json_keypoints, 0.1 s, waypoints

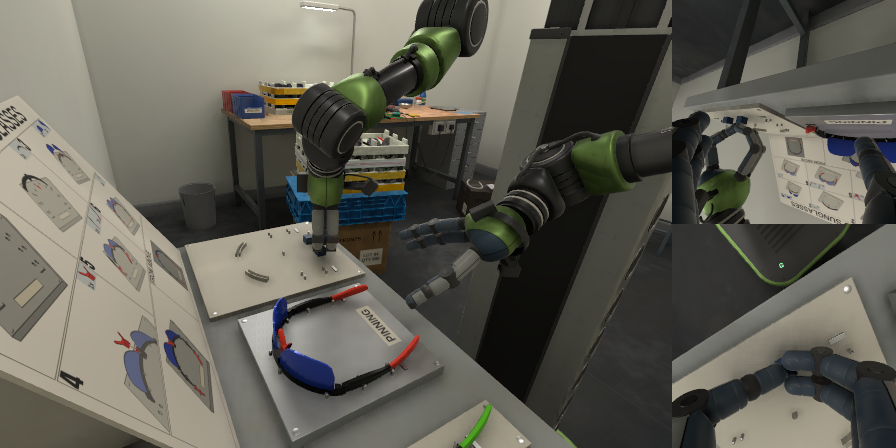R 280 -236 16, 0 1 -100, 59 81 1, 0, tips 0 -7 129, 12 7 130, -12 7 131. L 243 -71 48, 53 -63 -57, 73 68 -6, 126, tips 0 75 145, 12 -74 147, -12 -74 147. Base. Camera 614 184 313, -59 -69 -43, -77 63 4
{"right": {"points": [279.9, -237.2, 136.1, 274.2, -244.6, 16.1, 285.9, -228.4, 16.2], "thumb": [0.0, -7.2, 129.5], "index": [11.5, 7.0, 130.3], "middle": [-11.5, 7.1, 130.5]}, "left": {"points": [179.0, 4.5, 116.4, 296.4, -20.9, 43.5, 189.7, -120.2, 52.5], "thumb": [0.0, 75.2, 145.4], "index": [11.5, -74.1, 146.5], "middle": [-11.5, -74.1, 146.5]}, "base": [0.0, 0.0, 0.000]}

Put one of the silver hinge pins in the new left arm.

{"right": {"points": [280.4, -236.8, 138.5, 274.2, -244.3, 18.5, 285.7, -227.9, 18.6], "thumb": [0.0, -6.7, 129.8], "index": [11.5, 6.1, 130.6], "middle": [-11.5, 5.7, 131.0]}, "left": {"points": [179.0, 4.9, 116.6, 296.4, -20.3, 43.7, 189.7, -119.7, 52.7]}, "base": [0.1, -0.1, 0.000]}
